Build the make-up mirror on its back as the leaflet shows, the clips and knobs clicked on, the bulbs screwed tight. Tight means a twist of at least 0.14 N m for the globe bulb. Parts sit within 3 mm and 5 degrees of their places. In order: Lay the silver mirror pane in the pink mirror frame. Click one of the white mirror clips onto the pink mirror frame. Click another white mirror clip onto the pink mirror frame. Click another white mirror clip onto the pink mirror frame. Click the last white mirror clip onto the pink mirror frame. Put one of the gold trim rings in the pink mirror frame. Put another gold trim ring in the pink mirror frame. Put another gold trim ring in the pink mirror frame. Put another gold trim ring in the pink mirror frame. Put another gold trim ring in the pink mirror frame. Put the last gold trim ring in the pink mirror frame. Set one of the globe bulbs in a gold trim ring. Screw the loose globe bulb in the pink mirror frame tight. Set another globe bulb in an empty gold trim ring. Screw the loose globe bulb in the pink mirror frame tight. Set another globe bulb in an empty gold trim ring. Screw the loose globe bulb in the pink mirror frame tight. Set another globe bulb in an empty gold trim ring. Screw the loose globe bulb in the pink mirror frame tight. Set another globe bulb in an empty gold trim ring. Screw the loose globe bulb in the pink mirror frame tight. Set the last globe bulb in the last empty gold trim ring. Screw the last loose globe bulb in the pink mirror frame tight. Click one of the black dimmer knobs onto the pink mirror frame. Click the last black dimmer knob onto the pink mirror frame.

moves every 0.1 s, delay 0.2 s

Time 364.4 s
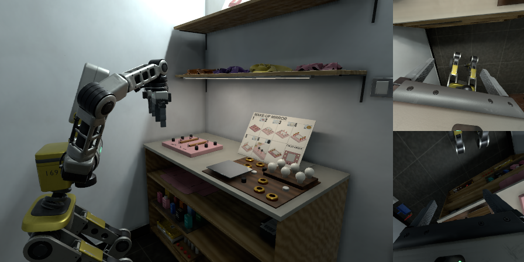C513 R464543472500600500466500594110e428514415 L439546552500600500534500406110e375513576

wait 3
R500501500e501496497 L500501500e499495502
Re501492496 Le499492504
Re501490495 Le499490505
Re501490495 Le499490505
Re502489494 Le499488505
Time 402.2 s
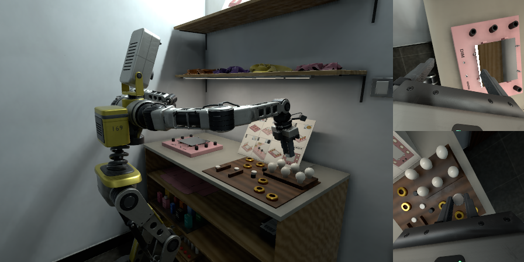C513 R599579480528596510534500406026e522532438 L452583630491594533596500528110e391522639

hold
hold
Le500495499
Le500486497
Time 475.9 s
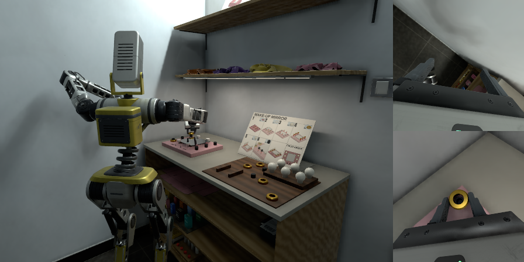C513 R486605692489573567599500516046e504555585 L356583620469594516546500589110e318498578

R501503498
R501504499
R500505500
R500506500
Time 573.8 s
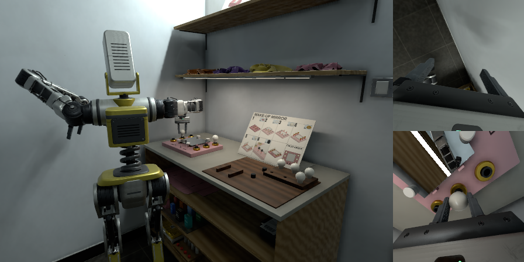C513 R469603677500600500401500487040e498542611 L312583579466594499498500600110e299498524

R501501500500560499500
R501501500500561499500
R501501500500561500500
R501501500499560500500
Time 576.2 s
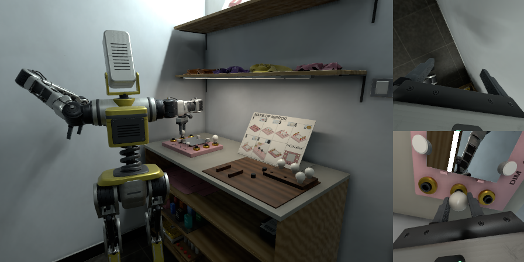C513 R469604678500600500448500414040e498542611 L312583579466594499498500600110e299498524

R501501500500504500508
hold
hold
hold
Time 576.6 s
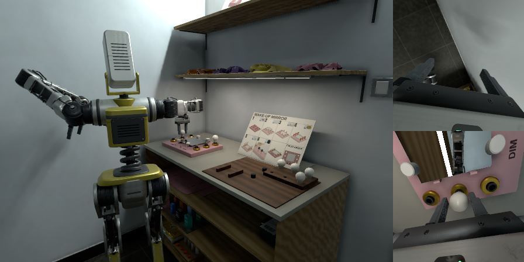C513 R470604677500600500422500437049e498542611 L312583579466594499498500600110e299498524

hold
R499499500500475500500
R499499500500450500500
R500499500500440500500
R500500500500440500500e500497500
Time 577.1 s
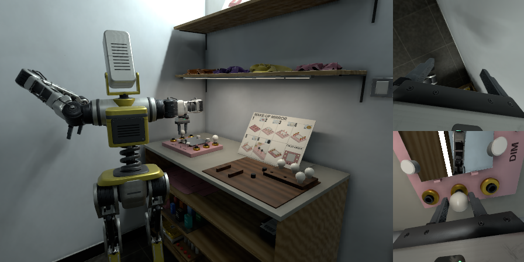C513 R470604677500600500432500427048e498542611 L312583579466594499498500600110e299498524

R500500500500440500500
R500500500500440500500
R500500500500440500500
R500500500500440500500
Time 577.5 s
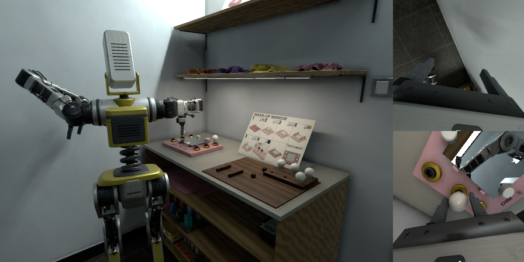C513 R469604677500600500515500401048e498541611 L312583579466594499498500600110e299498524

R500500500500440500500
R500500500500440500500
R500500500500440500500
R500500500500440500500
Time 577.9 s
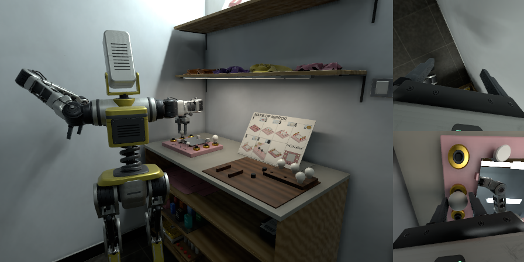C513 R469603677500600500587500450048e498542611 L312583579466594499498500600110e299498524

R500500500500440500500
R500500500500440500500
R500500500500440500500e501497499
R500500500500440500500
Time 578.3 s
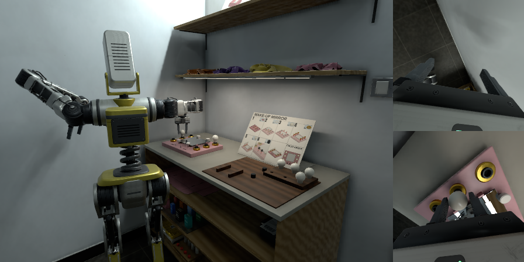C513 R469603677500600500593500536048e498542611 L312583579466594499498500600110e299498524

R500500501500440500500
R500500500499440501500
R500500500499440500500
R500500500500440500500
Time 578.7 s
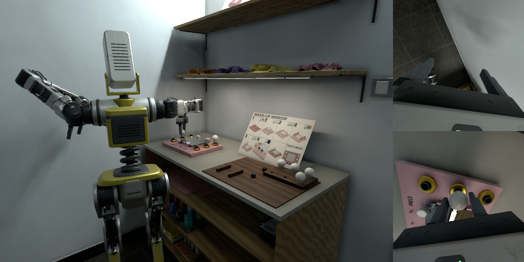C513 R469603678500600500530500596048e498542611 L312583579466594499498500600110e299498524

R500500500500440500500
R501500500500440500500
R500501500500440500500
R500500500500440500500
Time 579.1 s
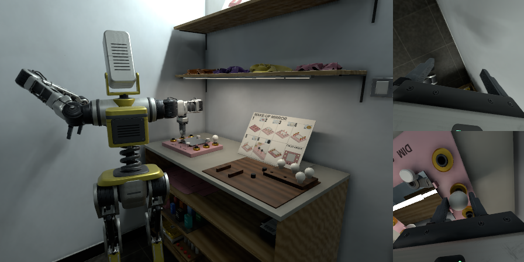C513 R469603678500600500444500583048e498542611 L312583579466594499498500600110e299498524

R500500500500440500500
R500500500499444500500e499496500
R500500500499463500500
R500499500500485500496
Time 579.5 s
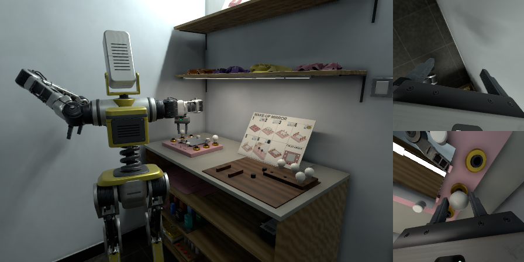C513 R469604678500600500400500507048e498542611 L312583579466594499498500600110e299498524

R500500500500496500500
R500500500500499500496
hold
R501500500500501500496
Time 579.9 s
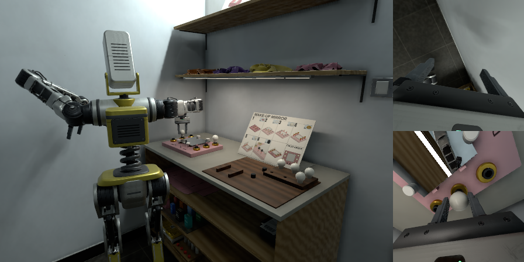C513 R470603678500600500404500473044e498541612 L312583579466594499498500600110e299498524

hold
R501500500500500500496
hold
hold
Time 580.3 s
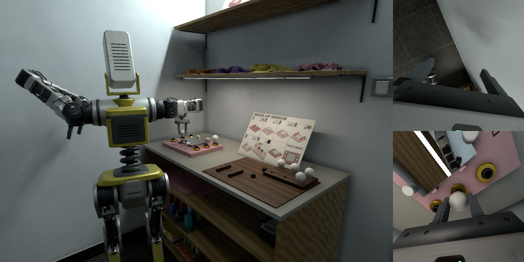C513 R469603677500600500404500473040e497541612 L312583579466594499498500600110e299498524

R501501500500525500500
R501501500500550500500
R501501500500560500500
R501501500500561500500
R501501500500561499500
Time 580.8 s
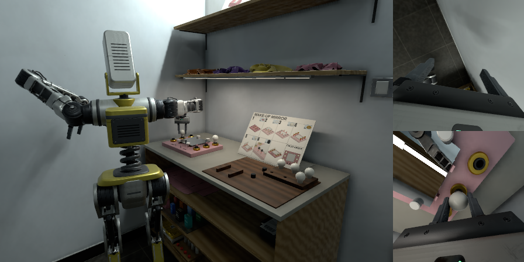C513 R469604677500600500402500520040e497542612 L312583579466594499498500600110e299498524

R501501500500561499500
R501501500500561500500
R501501500500560500500
R501501500500560499500
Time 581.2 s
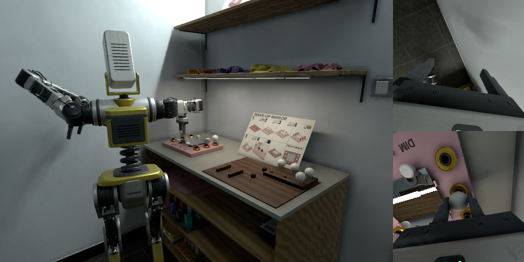C513 R469604678500600500455500589040e498542611 L312583579466594499498500600110e299498524

R501501500500561499500
R501501500500561500500e501497499
R501501500500560500500
R501501500500560500500
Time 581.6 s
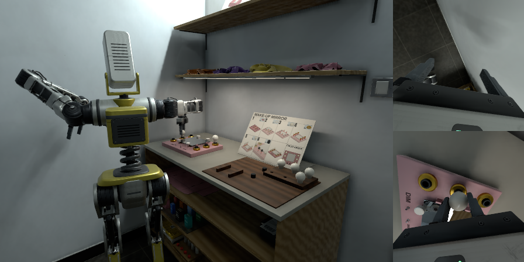C513 R469604678500600500542500591040e497542612 L312583579466594499498500600110e299498524

R501501499500560500500
R501501499500560500500
R501501499499560500500
R501501499499560500500
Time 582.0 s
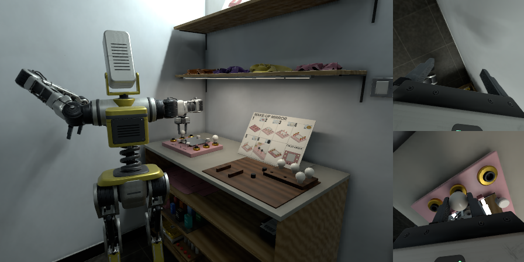C513 R469604678500600501597500524040e498542611 L312583579466594499498500600110e299498524

R501501499500560500500
R501501499500560499500
R501501499499561500500
R501501499499561500500e499497501
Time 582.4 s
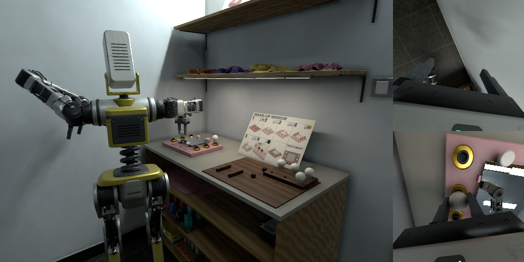C513 R469604678500600501579500439040e498542611 L312583579466594499498500600110e299498524

R501501500500560500500
R501501500500560499500
R501501500499560499500
R500501500500560500500
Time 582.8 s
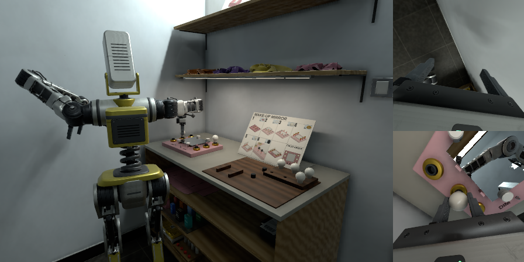C513 R469604678500600500502500400040e498542611 L312583579466594499498500600110e299499524

R500501500500556500500
R501501500500537500500
R501501500500515500510
R501501500500504500508
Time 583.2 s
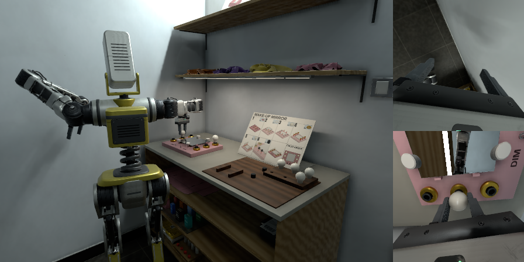C513 R469604678500600500427500431040e498542611 L312583579466594499498500600110e299498524

hold
hold
hold
hold
R499499500500475500500
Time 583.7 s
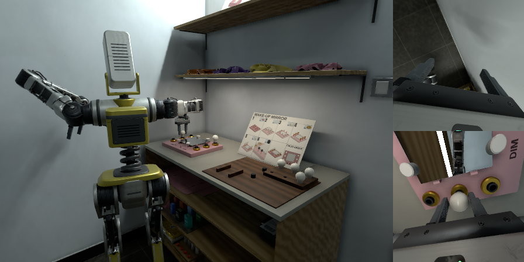C513 R470604677500600500422500437048e498542611 L312583579466594499498500600110e299499524

R499499500500450500500
R500500500500440500500
R500500500500440500500
R500500500500440500500
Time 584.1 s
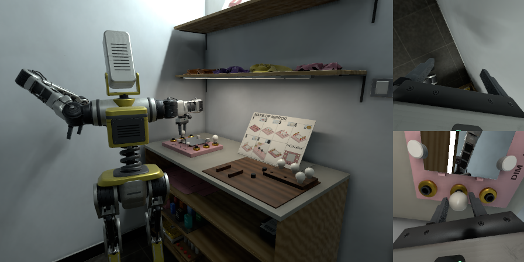C513 R469604678500600500460500408048e498542611 L312583579466594499498500600110e299499524

R500500500500440500500
R500500500500440500500e500497500
R500500500500440500500
R500500500500440500500
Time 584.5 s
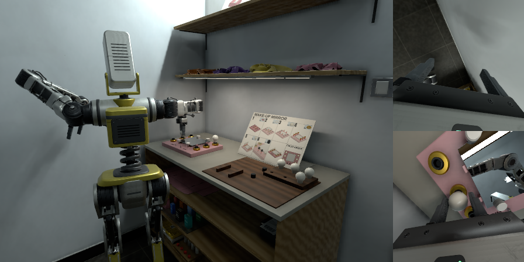C513 R469604677500600500547500412048e498543611 L312583579466594499498500600110e299499524

R500500500500443500500
R500500500500456500500
R500500500500472500494
R500500500500486500500
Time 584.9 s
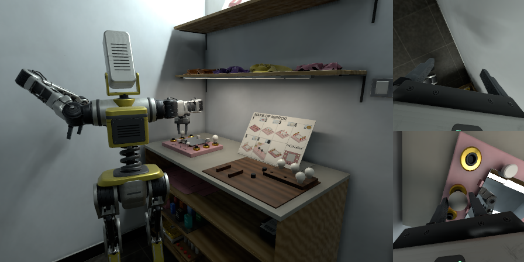C513 R469604677500600500597500477048e498542611 L312583579466594499498500600110e299499524

R500500500500495500494
hold
R501500500500501500494
hold
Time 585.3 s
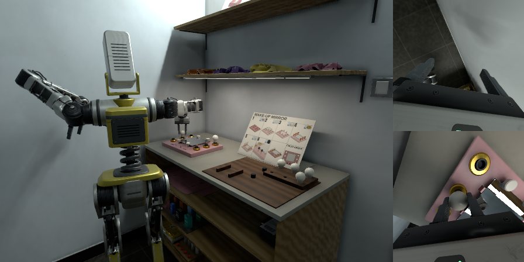C513 R469604677500600500600500496040e498542611 L312583579466594499498500600110e299499524

hold
hold
R501501500500507500500
R501501500500517500500
R501501500500535500500
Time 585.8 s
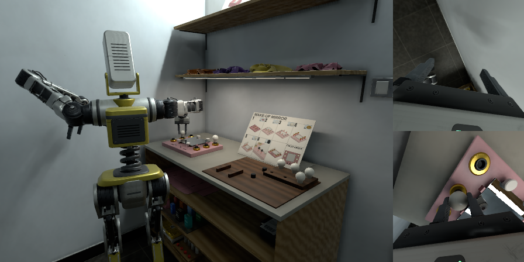C513 R469604677500600500600500495039e498542611 L312583579466594499498500600110e299499524

R501501500500551500500
R501501500500559500500
R501501500500560500500
R501501500500560500500e499498502
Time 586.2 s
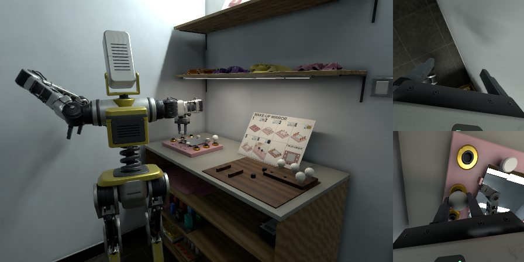C513 R469604678500600500586500449039e498542611 L312583579466594499498500600110e299499524

R501501500500561500500
R501501500500561500500
R501501500500561500500
R501501500500562500500
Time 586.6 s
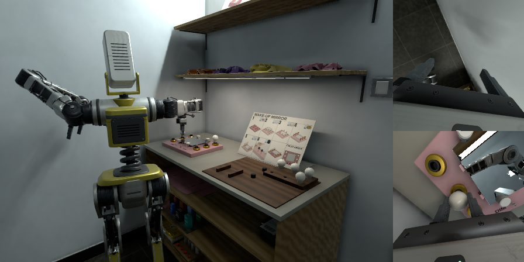C513 R469604678500600500514500401039e498542611 L312583579466594499498500600110e299498524

R500501500500559500494
R500500500500538500494
R500500500500516500504
hold
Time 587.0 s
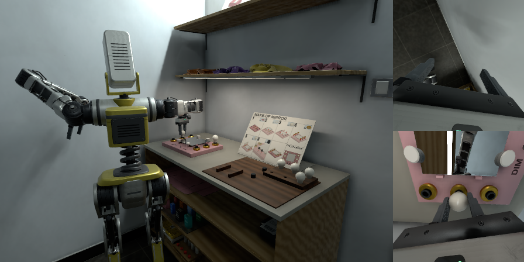C513 R469604677500600500434500425041e498542611 L312583579466594499498500600110e299498524

R500500501500502500504
hold
hold
R500500501500501500514
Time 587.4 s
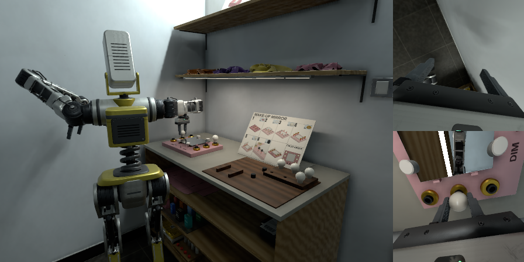C513 R469604677500600500425500434040e498542611 L312583579466594499498500600110e299498524

hold
hold
hold
hold
hold
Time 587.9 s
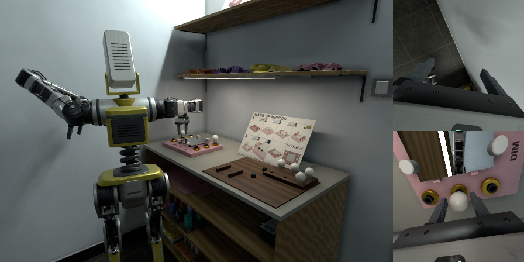C513 R470604678500600500425500434054e498542611 L312583579466594499498500600110e299498524

R500494499
R501486499
R507474496
R514466492499500499500
R525465486498501499500
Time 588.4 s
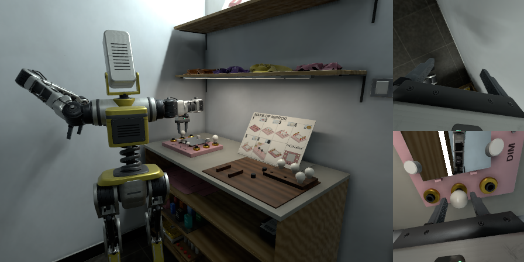C513 R470600677500600500425500434054e498541611 L312583579466594499498500600110e299498524

R535470480498501499500
R542477476498501499500
R545484475498502498504
R546490474498502498500
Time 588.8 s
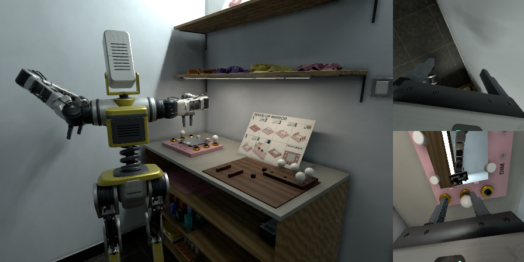C513 R482586670501600498424500435054e507536606 L312583579466594499498500600110e299498524

R547494473498501498500
R547496472498501499500
R546498471497501499500
R546500470497501498500
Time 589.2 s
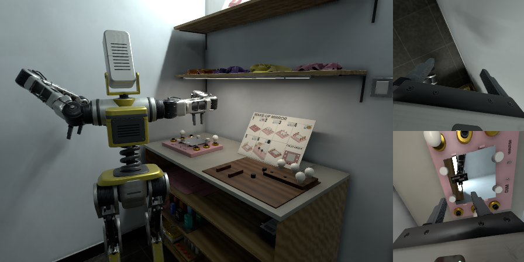C513 R503582659504600496423500437058e519536594 L312583579466594499498500600110e299498524

R546501469498501498500
R545501468498501499500
R543502467498502499500
R542503467e513504469
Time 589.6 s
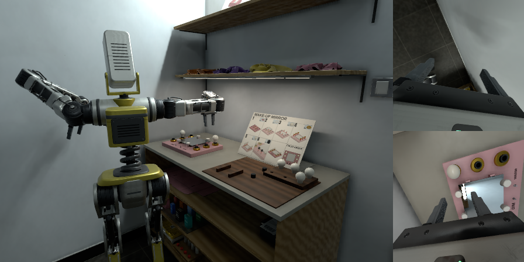C513 R523582646506600493422500438058e529536581 L312583579466594499498500600110e299498524

R542504466498501498500e510507469 Le499502499
R541504464498501498500
R539504463498501499500
R539505461498501499500
